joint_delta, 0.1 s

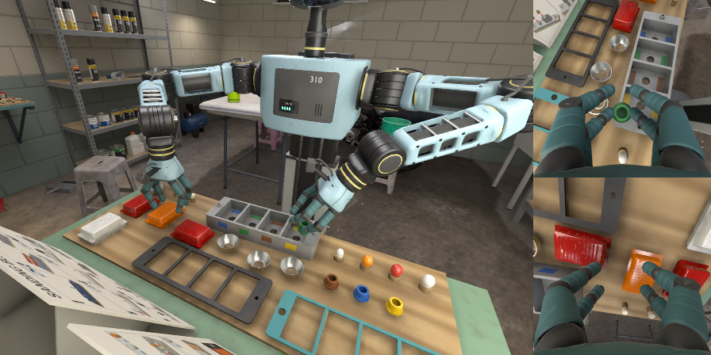R joints 81 52 -90 101 -97 85 -54, 481 -222 86, 0 0 -100, 23 -97 0, 53, tips 19 -35 131, 19 34 131, -19 34 131, -19 -34 131. L joints 104 66 -120 125 -81 37 -113, 422 119 117, 18 -58 -79, -95 -30 0, 18, tips 19 17 131, 19 -17 131, -19 -18 131, -19 18 131. Torso joints 728. Base. Camera 878 236 464, -81 -37 -47, -43 90 4

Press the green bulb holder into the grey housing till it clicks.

R500500500500500499500501t500501500i500500500m500500500r500500500 L484381515497461464576499t500500500i500500500m500508498r500492498 B500500500
